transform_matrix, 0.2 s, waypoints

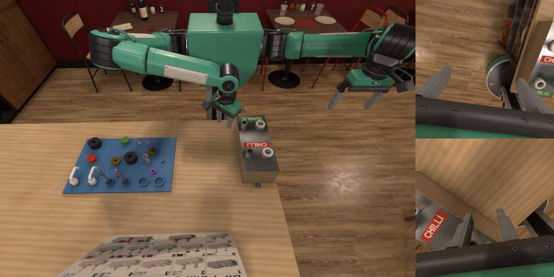R 448 -4 177, 0 0 -100, -64 -76 0, 40. L 501 401 316, 0 0 -100, 0 -100 0, 110. Base. Camera 987 -64 758, -62 -1 -79, -1 100 -1
right matrix: 0.765 -0.645 0.000 0.448 -0.645 -0.765 0.000 -0.004 0.000 0.000 -1.000 0.177; gripper: 0.040
left matrix: 1.000 0.001 -0.002 0.501 0.001 -1.000 -0.001 0.401 -0.002 0.001 -1.000 0.316; gripper: 0.110
base: 0.000 0.000 0.000

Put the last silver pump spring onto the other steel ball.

right matrix: 0.764 -0.645 -0.002 0.462 -0.645 -0.764 -0.003 -0.058 0.001 0.004 -1.000 0.176
left matrix: 1.000 0.001 -0.002 0.501 0.001 -1.000 0.000 0.401 -0.002 0.000 -1.000 0.317
